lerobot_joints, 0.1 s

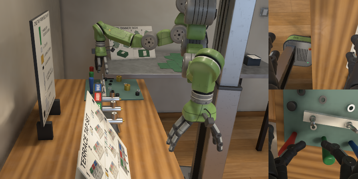R joints 9 7 52 46 132 132 10, 560 -274 112, 0 0 -100, -39 92 0, 126, tips 18 -77 146, 18 98 133, -18 22 147, -18 -23 146. L joints 85 -21 85 50 117 152 -141, 114 596 189, 0 0 -100, 99 13 0, 126, tips 18 74 147, 18 -74 147, -18 -74 147, -18 74 147. Torso joints 759. Base. Camera 278 1280 648, 4 -92 -39, -100 -6 4
{"right_j1.pos": 9.2, "right_j2.pos": 6.7, "right_j3.pos": 51.8, "right_j4.pos": 46.1, "right_j5.pos": 131.5, "right_j6.pos": 132.2, "right_j7.pos": 9.6, "right_grip.pos": 100, "right_thumb_x.pos": 18.4, "right_thumb_y.pos": -77.2, "right_thumb_z.pos": 146.2, "right_index_x.pos": 18.4, "right_index_y.pos": 98.1, "right_index_z.pos": 132.9, "right_middle_x.pos": -18.4, "right_middle_y.pos": 22.4, "right_middle_z.pos": 146.7, "right_ring_x.pos": -18.4, "right_ring_y.pos": -22.7, "right_ring_z.pos": 146.5, "left_j1.pos": 85.2, "left_j2.pos": -21.3, "left_j3.pos": 85.4, "left_j4.pos": 50.3, "left_j5.pos": 116.6, "left_j6.pos": 151.9, "left_j7.pos": -141.1, "left_grip.pos": 100, "left_thumb_x.pos": 18.4, "left_thumb_y.pos": 74.0, "left_thumb_z.pos": 146.6, "left_index_x.pos": 18.4, "left_index_y.pos": -74.1, "left_index_z.pos": 146.5, "left_middle_x.pos": -18.4, "left_middle_y.pos": -74.1, "left_middle_z.pos": 146.5, "left_ring_x.pos": -18.4, "left_ring_y.pos": 74.1, "left_ring_z.pos": 146.5, "t1.pos": 758.9, "forward.pos": 0.0, "left.pos": 0.0, "turn_left.pos": 0.0}

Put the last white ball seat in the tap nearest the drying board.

{"right_j1.pos": 9.1, "right_j2.pos": 7.7, "right_j3.pos": 46.5, "right_j4.pos": 47.1, "right_j5.pos": 135.2, "right_j6.pos": 126.6, "right_j7.pos": 13.3, "right_grip.pos": 100, "right_thumb_x.pos": 18.4, "right_thumb_y.pos": -78.4, "right_thumb_z.pos": 145.7, "right_index_x.pos": 18.4, "right_index_y.pos": 97.3, "right_index_z.pos": 133.5, "right_middle_x.pos": -18.4, "right_middle_y.pos": 22.6, "right_middle_z.pos": 146.6, "right_ring_x.pos": -18.4, "right_ring_y.pos": -22.8, "right_ring_z.pos": 146.4, "left_j1.pos": 85.2, "left_j2.pos": -21.3, "left_j3.pos": 85.3, "left_j4.pos": 50.3, "left_j5.pos": 116.6, "left_j6.pos": 151.9, "left_j7.pos": -141.0, "left_grip.pos": 100, "left_thumb_x.pos": 18.4, "left_thumb_y.pos": 74.0, "left_thumb_z.pos": 146.6, "left_index_x.pos": 18.4, "left_index_y.pos": -74.1, "left_index_z.pos": 146.5, "left_middle_x.pos": -18.4, "left_middle_y.pos": -74.1, "left_middle_z.pos": 146.5, "left_ring_x.pos": -18.4, "left_ring_y.pos": 74.1, "left_ring_z.pos": 146.5, "t1.pos": 758.9, "forward.pos": 0.1, "left.pos": 0.1, "turn_left.pos": 0.0}
